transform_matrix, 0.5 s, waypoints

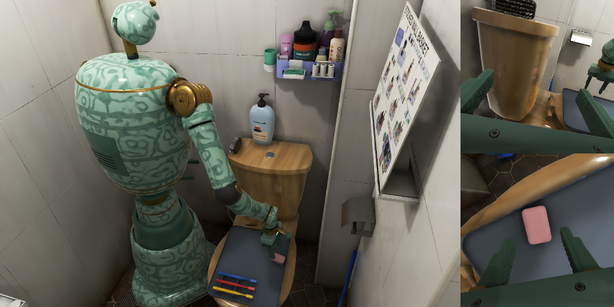R 159 -498 70, 2 -18 -98, -100 -8 0, 58. L 262 5 236, 46 -89 0, -89 -46 -2, 106. Base. Camera -608 -885 1228, 64 49 -60, 56 -83 -7
right matrix: 0.080 -0.997 0.017 0.159 -0.980 -0.082 -0.180 -0.498 0.180 -0.002 -0.984 0.070; gripper: 0.058
left matrix: -0.016 -0.890 0.456 0.262 -0.005 -0.456 -0.890 0.005 1.000 -0.016 0.003 0.236; gripper: 0.106
base: 0.000 0.000 0.000

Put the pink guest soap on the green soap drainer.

right matrix: 0.071 -0.997 0.015 0.158 -0.981 -0.073 -0.179 -0.506 0.180 -0.002 -0.984 0.020
left matrix: -0.013 -0.889 0.457 0.262 -0.004 -0.457 -0.889 0.005 1.000 -0.014 0.002 0.236
